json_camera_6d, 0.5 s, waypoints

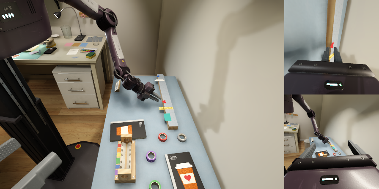R -175 91 217, 41 -51 75, 88 2 -47, 110. L 97 25 875, 80 44 41, 59 -64 -49, 14. Base. Camera 628, 3 -77 -63
{"right": {"position": [-0.175, 0.091, 0.217], "rotation": [-0.231, -0.858, -0.459, 0.880, 0.017, -0.474], "gripper": 0.110}, "left": {"position": [0.097, 0.025, 0.875], "rotation": [-0.045, -0.634, 0.772, 0.595, -0.638, -0.489], "gripper": 0.014}, "base": [0.000, 0.000, 0.000]}

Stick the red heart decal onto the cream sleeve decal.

{"right": {"position": [-0.175, 0.091, 0.218], "rotation": [-0.231, -0.858, -0.459, 0.880, 0.017, -0.474], "gripper": 0.110}, "left": {"position": [0.116, 0.041, 0.888], "rotation": [-0.044, -0.641, 0.766, 0.600, -0.630, -0.493], "gripper": 0.014}, "base": [0.000, 0.000, 0.000]}
